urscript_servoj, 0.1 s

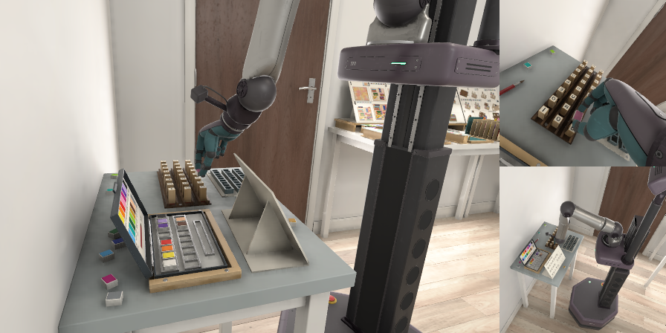R joints -6 68 -10 105 88 -34 13, 486 -155 83, 25 -10 -96, -8 -99 8, 8, tips 15 30 125, 16 61 125, 6 44 72, -10 40 64, -21 39 58. Torso joints 849. Base. Camera 774 505 300, -52 -81 -28, -85 53 5
servoj([-0.1052, 1.1945, -0.1788, 1.8318, 1.5284, -0.5855, 0.2187])
rq_move(234)
set_thumb([0.015, 0.030, 0.125])
set_index([0.016, 0.061, 0.125])
set_middle([0.006, 0.044, 0.072])
set_ring([-0.010, 0.040, 0.064])
set_little([-0.021, 0.039, 0.058])
set_torso([0.849])
set_base([0.000, 0.000, 0.0000])

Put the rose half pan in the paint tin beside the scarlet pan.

servoj([-0.1580, 1.2108, -0.2024, 1.8490, 1.2639, -0.5649, 0.3652])
rq_move(242)
set_thumb([0.015, 0.032, 0.124])
set_index([0.016, 0.059, 0.125])
set_middle([0.006, 0.043, 0.072])
